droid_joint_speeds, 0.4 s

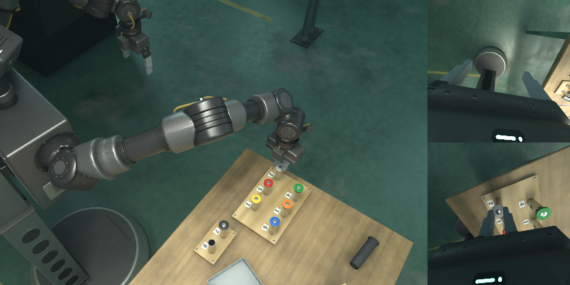R joints -56 143 15 64 -50 45 116, 582 -565 96, 0 0 -100, 0 -100 0, 20. L joints 153 -11 -133 91 -26 60 -156, 455 -31 288, 0 0 -100, 0 -100 0, 110. Torso joints 661. Camera -73 -904 1127, 44 43 -79, 70 -71 0

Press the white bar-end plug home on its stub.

[-0.04, -0.01, 0.01, -0.01, 0.02, -0.02, 0.01, 0.82, -0.01, -0.01, -0.01, -0.02, 0.00, 0.01, 0.00, 0.00, -0.001]
